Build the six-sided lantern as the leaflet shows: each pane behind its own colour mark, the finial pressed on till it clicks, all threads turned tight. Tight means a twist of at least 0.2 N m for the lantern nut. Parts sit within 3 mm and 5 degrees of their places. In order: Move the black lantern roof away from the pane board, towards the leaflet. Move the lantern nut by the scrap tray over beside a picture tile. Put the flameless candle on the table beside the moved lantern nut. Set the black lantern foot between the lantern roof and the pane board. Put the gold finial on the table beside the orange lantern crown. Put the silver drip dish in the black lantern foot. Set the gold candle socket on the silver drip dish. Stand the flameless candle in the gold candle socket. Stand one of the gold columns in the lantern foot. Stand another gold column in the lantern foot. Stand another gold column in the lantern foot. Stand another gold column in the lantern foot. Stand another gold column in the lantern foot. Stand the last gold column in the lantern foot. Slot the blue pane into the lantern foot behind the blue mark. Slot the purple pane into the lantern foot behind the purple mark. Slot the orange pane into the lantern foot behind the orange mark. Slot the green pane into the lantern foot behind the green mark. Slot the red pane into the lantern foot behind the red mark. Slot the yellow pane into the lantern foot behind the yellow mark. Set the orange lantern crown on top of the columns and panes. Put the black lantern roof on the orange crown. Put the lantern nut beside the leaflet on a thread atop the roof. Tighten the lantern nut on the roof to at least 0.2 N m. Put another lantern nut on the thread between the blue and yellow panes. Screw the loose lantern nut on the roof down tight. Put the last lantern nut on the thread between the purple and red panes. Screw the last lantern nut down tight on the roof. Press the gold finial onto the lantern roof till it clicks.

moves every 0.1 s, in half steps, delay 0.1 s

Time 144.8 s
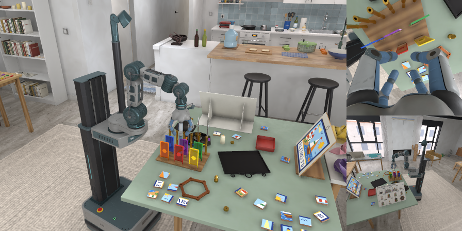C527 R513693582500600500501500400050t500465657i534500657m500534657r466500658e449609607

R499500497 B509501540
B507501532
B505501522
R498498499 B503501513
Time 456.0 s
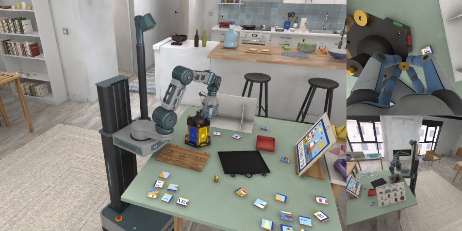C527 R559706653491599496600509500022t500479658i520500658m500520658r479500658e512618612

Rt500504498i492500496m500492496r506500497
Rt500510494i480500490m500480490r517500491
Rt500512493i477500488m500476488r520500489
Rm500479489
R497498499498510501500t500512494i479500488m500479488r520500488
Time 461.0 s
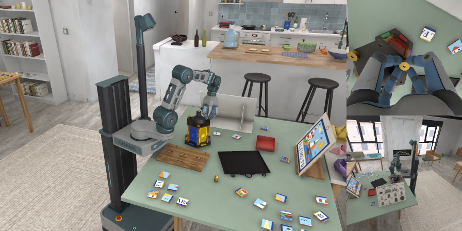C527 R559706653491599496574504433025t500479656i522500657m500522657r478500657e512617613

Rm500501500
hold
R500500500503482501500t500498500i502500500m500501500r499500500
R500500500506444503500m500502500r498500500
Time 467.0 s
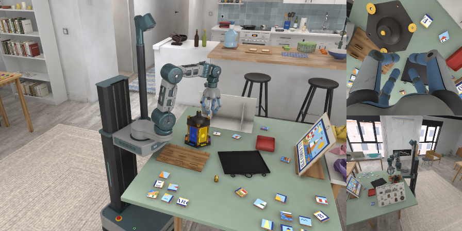C527 R558685626499600500588501452038t500472657i529500657m500529658r472500658e495610592

R498550398500504500500
R498550398500504500500
R498550398499504498500
R498552401499504498500
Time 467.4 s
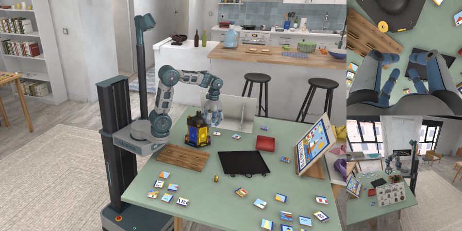C527 R558696604499600500586501449038t500472657i529500657m500529658r471500658e492610584

R498552401500504500500
R498550398500504500500
R498550398499504498500
R498550398497504499500
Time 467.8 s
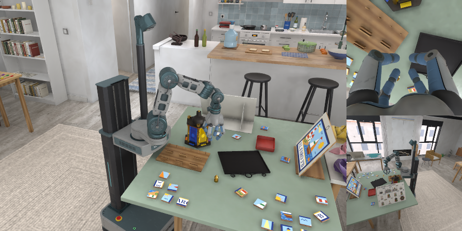C527 R558707582499600501585501447038t500472657i529500657m500529658r471500658e493612578

R499552400498504501500
R499552400500504500500e519522455
R498550398499504498500
R497548399499504498500
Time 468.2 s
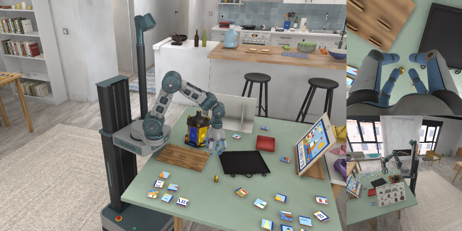C527 R558719561499600501583501445038t500472657i529500657m500529658r471500658e498616569

R500548404
R499548416499502498500
R498544442
R498534471
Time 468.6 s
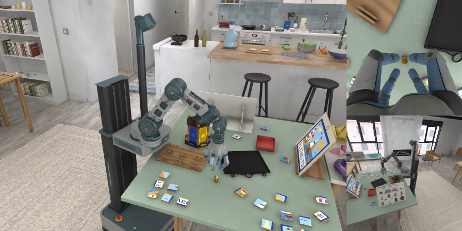C527 R557729541499600501582501443038t500472657i529500657m500529658r471500658e503622560

hold
R502504499
hold
hold
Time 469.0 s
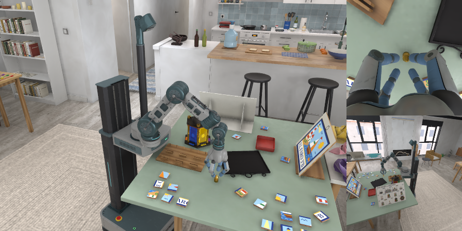C527 R557732539500600500582500443038t500472657i529500657m500529658r471500658e504623559

hold
R504512503
R507528505
R507538505
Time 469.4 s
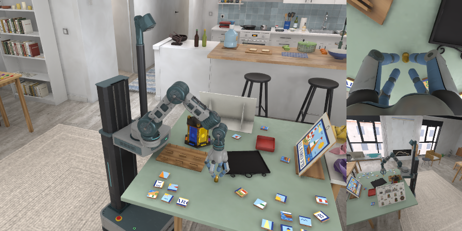C527 R558735540500600500582500443038t500472657i529500657m500529658r471500658e506624559

R504540503
R500536500
R500530500
R500518500
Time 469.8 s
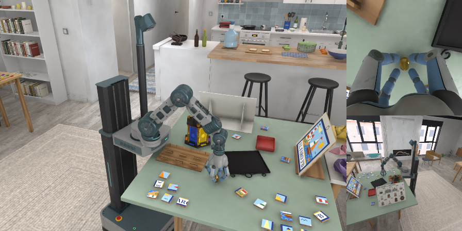C527 R558743540500600500582500443038t500472657i529500657m500529658r471500658e510628558

hold
hold
Rt500504500i495500500m500495500r505500500
hold
Rt500504500i495500500m500494500r506500500
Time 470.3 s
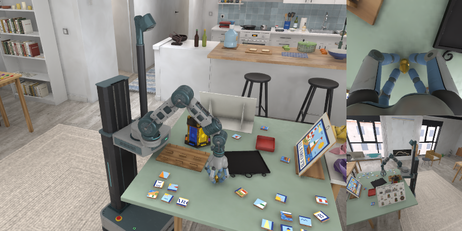C527 R558744540500600500582500443034t500474657i527500657m500527658r474500658e510628557

Rt500504500i495500500m500494500r506500500
Rt500504500i495500500m500494500r506500500
Rt500504500i495500500m500494500r506500500
Rt500505500i495500500m500494500r506500500
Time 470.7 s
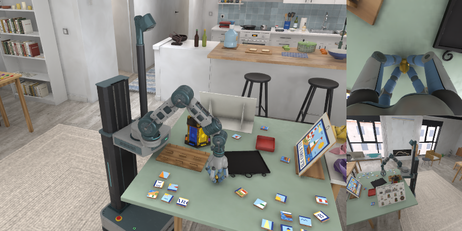C527 R558744540500600500582500443022t500479657i521500658m500520658r481500658e510628557

Rt500505500i495500500m500499500r506500500
Rt500505500i497500500r500500499
Rt500502499i495500498m500493497r506500497
Rt500504497i491500495m500488495r511500495
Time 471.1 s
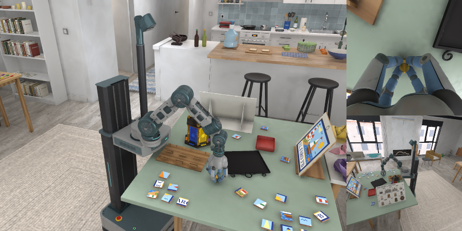C527 R558744540500600500582500443016t500483658i518500658m500518658r483500658e510628557

R500500500
R499496503t500505497i491500495r510500495
R498478508i490500495m500489495r511500495
R497458520t500506497i489500495m500488494r512500494
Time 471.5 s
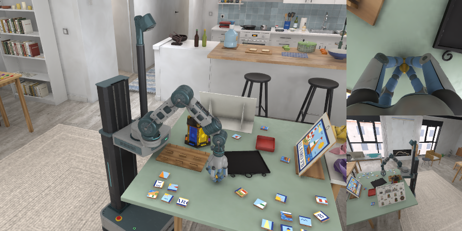C527 R558742540500600500582500443013t500483656i517500657m500516658r484500658e509627558

R493446545i488500494m500487493r513500493
R489446570t500507497i487500494m500486493r514500493
R487446585t500508496i486500493m500485492r515500492
R486444590i485500492m500484491r516500491
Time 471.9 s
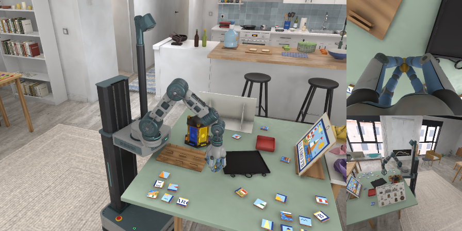C527 R556730554500600500582500443013t500484656i516500657m500516657r485500658e502619566

R486444590t500509495i484500491m500483490r518500490
R486444590t500510495i482500490m500482490r519500490
R488444589m500481489r520500489
R488444589t500511494i481500489m500480488r521500488
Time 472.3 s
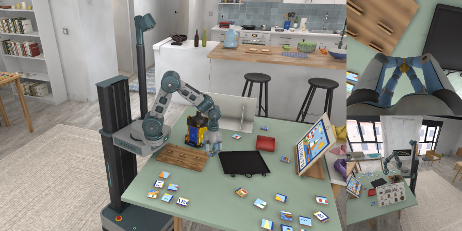C527 R553718573500600500582499443012t500484656i516500657m500515657r485500657e493613575

R486444590t500512494i479500488m500479488r522500487
R486444590
R486444590
R488446589m500478487
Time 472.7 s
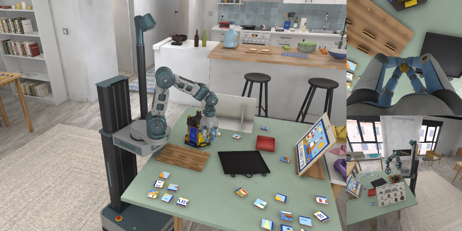C527 R550706592500600500582500443012t500484656i516500657m500515657r485500657e486610581

R488446589
R488444589
R487444592
R487444592
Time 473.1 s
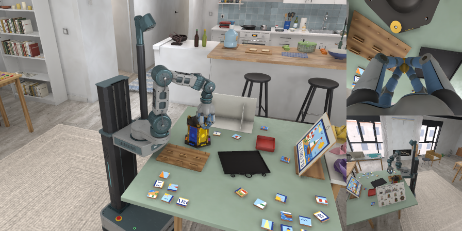C527 R547694612500600500582500443012t500484656i516500657m500515657r485500657e483609584

R488444589
R488446589
R488446589
R487446587
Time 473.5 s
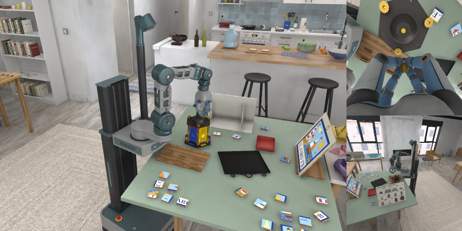C527 R544682631500600500582500443012t500484656i516500657m500515657r485500657e486609590

R488454577e526500527
R491466562
R494490538
R496510523
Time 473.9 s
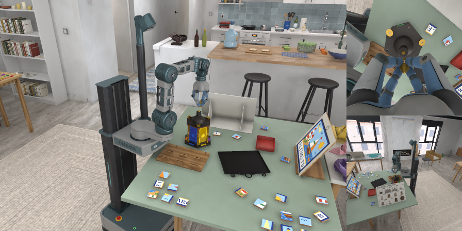C527 R542675644500600500582500443012t500484656i516500657m500515657r485500657e490609595

R499514510
hold
hold
hold
R499502498
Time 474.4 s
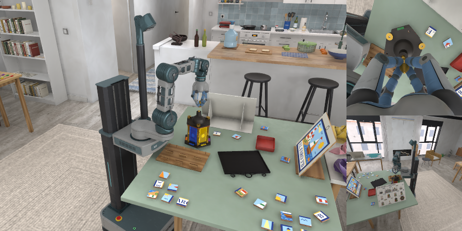C527 R542677646500600500582500443012t500484656i516500657m500515657r485500657e490609595

R497504495
R495508496
R496510497
R499510498
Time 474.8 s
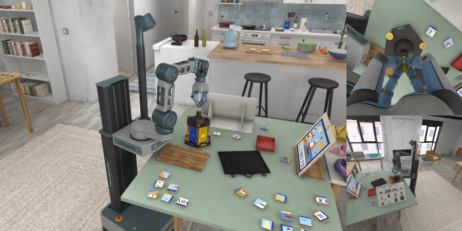C527 R542679645500600500582500443012t500484656i516500657m500515657r485500657e490609595

R500510500
R500512500
R500512500
R500510500
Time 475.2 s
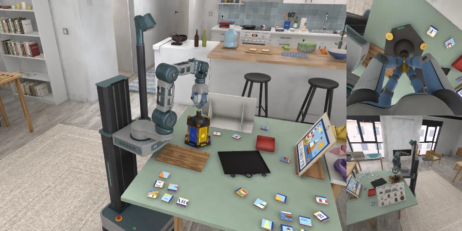C527 R542681645500600500582500443012t500484656i516500657m500515657r485500657e490609595

R500510500t500508496i484500491m500483491r518500490
R500510500i486500492m500485492r516500491
R500510500
R499512498
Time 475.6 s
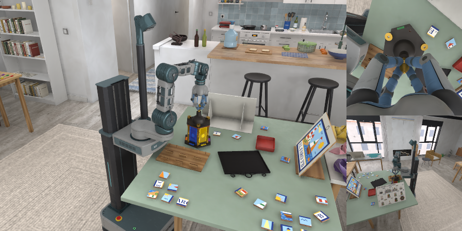C527 R542683645500600500582500443012t500484656i516500657m500515657r485500657e490609595

R499512498
R500510500
R500510500
R500512500
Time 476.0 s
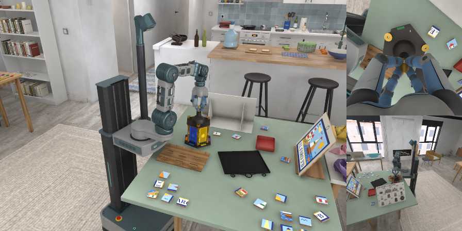C527 R541686645500600500582500443012t500484656i516500656m500515657r485500657e490609595

R500512500i484500492m500483491r517500490
R502516499t500510495i482500490m500481490r519500489
R502520499t500511494i480500489m500479488r522500487
R502522499t500512493i479500488m500478487
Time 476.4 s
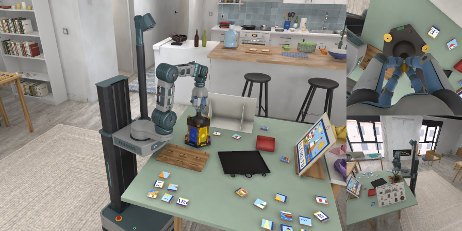C527 R541687645500600500582500443011t500484656i516500656m500515657r485500657e491609595

hold
R503500501t500512494
R502500499
hold
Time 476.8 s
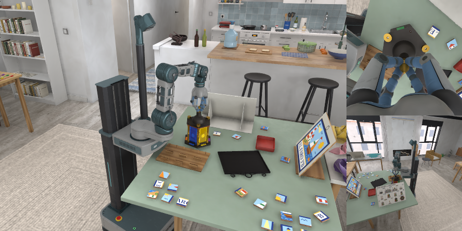C527 R541686645500600500582500443011t500484656i515500656m500514657r485500657e491609595

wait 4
R502498499
R502494499
R500490500
hold
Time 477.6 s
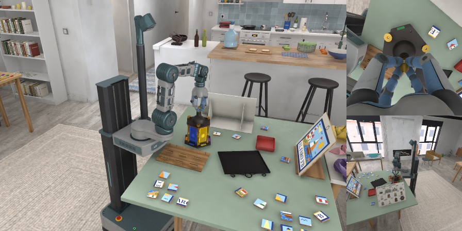C527 R541686645500600500582500443012t500484656i516500656m500515657r485500657e491609595

R500500500
hold
hold
hold
hold
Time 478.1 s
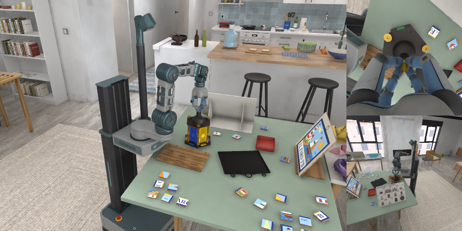C527 R541686645500600500582500443012t500484656i516500657m500515657r485500657e491609595

hold
R502500499t500507497i488500494m500488494r513500494
Rt500501500i499500500m500499500r501500500
Rt500498500i502500500m500502500r498500500
Rt500496500i504500500m500504500r496500500
Rt500491500i509500500m500511500r489500500
Rt500489500i511500500m500513500r488500500
Rt500493501i507500500m500508500
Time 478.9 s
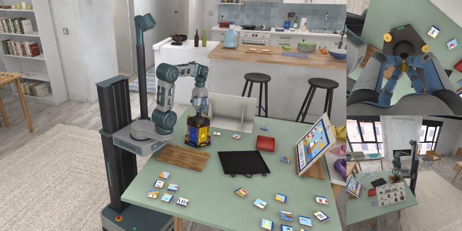C527 R542686645500600500582500443026t500477657i522500657m500522657r478500657e491609595

Rt500498501r497500500
R499490498
R499468498
R500442500
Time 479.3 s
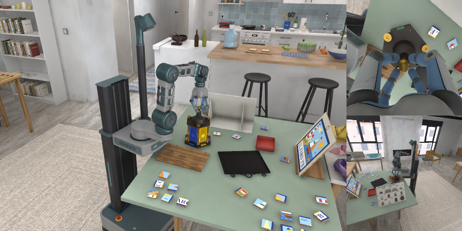C527 R542685645500600500582500443036t500472658i527500657m500528657r472500657e490609595

R504420498500502500500
R509414488500510500500
R521422472498524501500
R538442456498540501500
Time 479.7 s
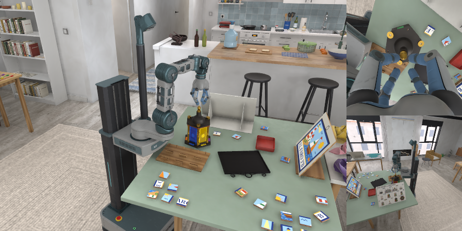C527 R543668643500600500579500439036t500472658i527500657m500528657r473500657e490609595

R554468440500552500500
R562488427500558500500
R564500421500560500500
R567506422500560500500
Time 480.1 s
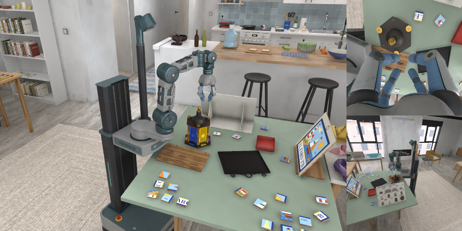C527 R554662630500600500551500414036t500472658i527500657m500528657r473500657e493609595

R567506422500560500500
R566508420498558501500
R562508422497554499500
R555508433499542498500
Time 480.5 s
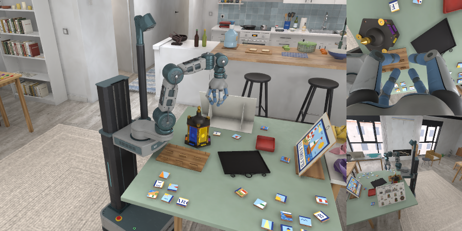C527 R568663613499600500510501400036t500472658i527500657m500528657r473500657e501611594

R541504450499522498500
R526502468499508498500
R513502486
hold
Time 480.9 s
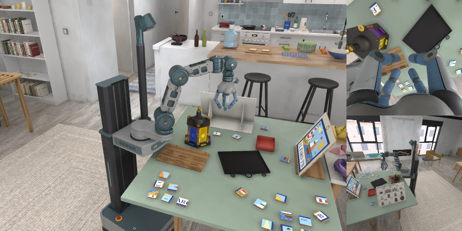C527 R576664604499600500494500400036t500472658i527500657m500528657r473500657e506612593

hold
hold
hold
hold
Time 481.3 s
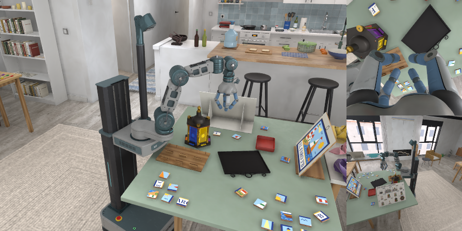C527 R576664604500600500495500400036t500472658i527500657m500528657r473500657e506612593

hold
hold
hold
hold
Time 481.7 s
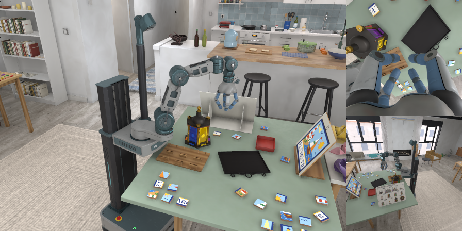C527 R576664604500600500495500400036t500472658i527500657m500528657r473500657e506612593

hold
hold
hold
hold
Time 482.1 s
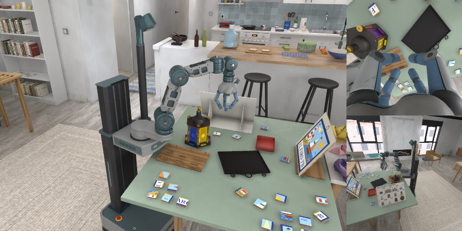C527 R576664604500600500495500400036t500472658i527500657m500528657r473500657e506612593

done
